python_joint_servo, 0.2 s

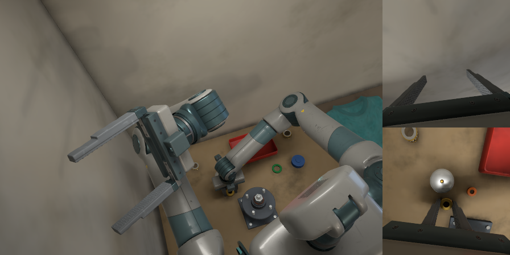R joints 68 10 -112 99 -117 70 -70, 454 26 13, 0 0 -100, -21 -98 0, 38. L joints 91 0 -26 125 -111 -83 -166, 238 324 946, -36 88 30, -60 3 -80, 128. Torso joints 857. Camera -9 213 1379, 53 -12 -84, -45 -88 -16
right.servo_j([1.193, 0.181, -1.951, 1.729, -2.042, 1.220, -1.218])
right.gripper.move(0.038)
left.servo_j([1.586, -0.007, -0.449, 2.188, -1.942, -1.444, -2.896])
left.gripper.move(0.128)
torso.move(0.857)

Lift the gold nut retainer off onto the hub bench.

right.servo_j([1.190, 0.179, -1.952, 1.726, -2.045, 1.218, -1.218])
right.gripper.move(0.000)
